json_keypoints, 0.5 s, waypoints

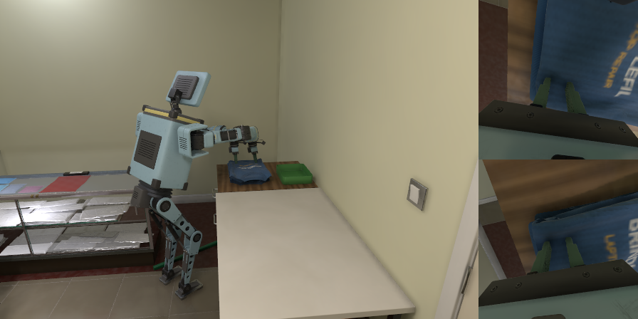R 657 -180 64, 13 -11 -99, -64 -77 0, 30. L 541 -82 66, 5 -6 -100, -64 -76 2, 30. Base. Camera -995 -1624 875, 67 66 -34, 70 -72 -1
{"right": {"points": [641.4, -166.9, 182.7, 672.5, -161.3, 64.3, 640.7, -199.5, 64.5]}, "left": {"points": [535.7, -75.0, 185.9, 525.1, -101.3, 66.7, 557.3, -63.1, 65.9]}, "base": [0.0, 0.0, 0.000]}

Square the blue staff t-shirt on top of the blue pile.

{"right": {"points": [643.2, -164.6, 184.7, 674.4, -158.9, 66.3, 642.6, -197.0, 66.5]}, "left": {"points": [536.1, -73.9, 188.1, 526.0, -99.9, 68.7, 558.1, -61.7, 68.1]}, "base": [0.0, -0.1, 0.000]}
